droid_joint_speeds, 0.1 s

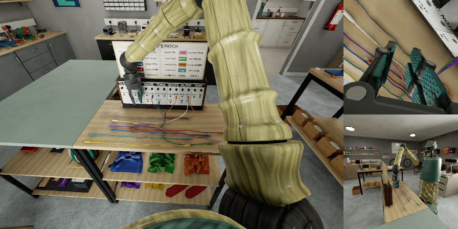R joints 136 23 15 92 -36 -52 30, 811 -310 135, 0 0 -100, -19 -98 0, 28. Torso joints 625. Base. Head -37 40. Camera 118 -51 622, 61 -46 -65, -60 -80 0

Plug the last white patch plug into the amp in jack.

[-0.26, -0.04, 0.35, -0.10, -0.26, -0.07, -0.92, 0.75, 0.002, 0.000, 0.000, 0.00, 0.00, 0.00]
